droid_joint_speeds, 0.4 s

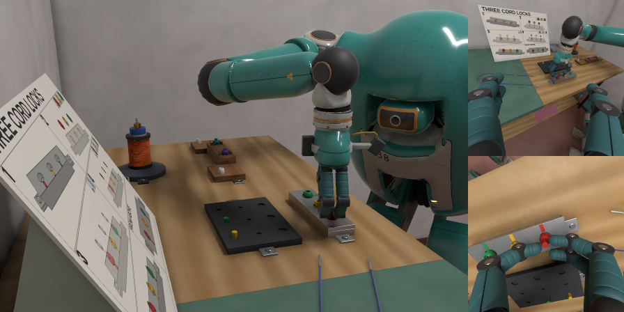R joints 107 38 -63 98 84 -99 44, 481 -3 27, 0 0 -100, 79 61 0, 10, tips 0 -15 129, 12 12 130, -12 12 130. L joints 42 52 38 117 -69 90 -112, 452 270 216, 36 -87 -33, -91 -41 8, 126, tips 0 75 145, 12 -74 147, -12 -74 147. Torso joints 355. Base. Camera 1120 312 338, -75 -60 -29, -62 78 -2

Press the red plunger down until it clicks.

[0.01, 0.01, 0.02, 0.01, 0.02, -0.01, 0.00, 0.91, 0.000, -0.004, -0.002, 0.000, 0.006, 0.000, 0.000, 0.006, 0.002, 0.00, 0.00, 0.00, 0.00, 0.00, 0.00, 0.00, 0.00, 0.000, 0.000, 0.000, 0.000, 0.000, 0.000, 0.000, 0.000, 0.000, 0.000, 0.000, 0.000, 0.000]
